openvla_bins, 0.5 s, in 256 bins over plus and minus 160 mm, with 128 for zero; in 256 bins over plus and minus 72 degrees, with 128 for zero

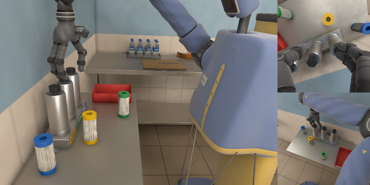R -254 -82 770, -4 92 39, -41 35 -84, 80, tips 0 -58 177, 15 45 178, -15 45 178. Base. Camera 511, 5 -92 -39

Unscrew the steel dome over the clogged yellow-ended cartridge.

109 139 106 127 147 136 93 128 136 127 128 124 127 128 124 127 128 128 128
